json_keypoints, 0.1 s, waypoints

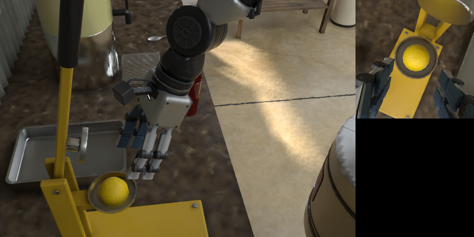R 436 323 297, 23 36 -90, 84 -54 0, 67. Camera 114 618 787, 45 -58 -68, -79 -61 0
{"arm": {"points": [408.4, 280.0, 405.5, 399.6, 346.5, 296.8, 473.2, 299.5, 297.1]}}

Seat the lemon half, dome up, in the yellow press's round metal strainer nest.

{"arm": {"points": [387.9, 247.1, 416.6, 359.6, 324.8, 307.7, 470.2, 254.4, 307.7]}}
